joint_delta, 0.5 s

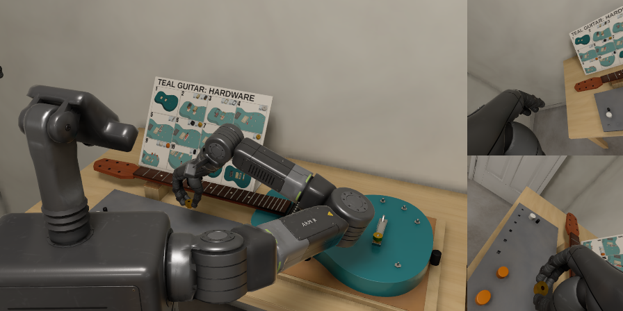R joints 76 53 -58 120 82 -72 8, 436 -132 114, 1 1 -100, 57 82 1, 13, tips 15 33 124, 24 62 125, 6 60 125, -10 42 56, -22 42 51. L joints 137 51 -67 94 95 -116 46, 389 269 460, 1 -1 -100, -100 0 -1, 96, tips 15 12 123, 21 -106 124, 4 -106 125, -13 -107 122, -28 -104 102. Torso joints 228. Base. Camera -529 -263 817, 86 2 -51, 1 -100 -2

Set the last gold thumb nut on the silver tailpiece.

R426707571472642551305487t501513496i499492498m500494497r500499501l500500500 B500500500
